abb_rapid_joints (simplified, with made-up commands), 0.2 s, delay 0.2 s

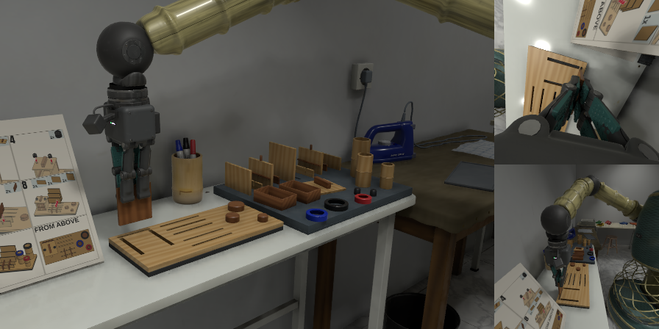R joints 114 -9 62 77 -58 -68 -9, 696 319 100, 0 -1 -100, 99 -12 0, 4. Torso joints 410. Camera 20 766 377, 65 -71 -28, -73 -68 2
MoveAbsJ [113.8,-9.4,62.4,77.1,-57.7,-67.9,-9.1], v10, fine, tool0;
g_MoveTo 3.8;
Set_torso [410.5];

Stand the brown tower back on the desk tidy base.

MoveAbsJ [113.1,-9.8,62.1,77.0,-58.4,-67.1,-9.3], v20, fine, tool0;
g_MoveTo 0.0;
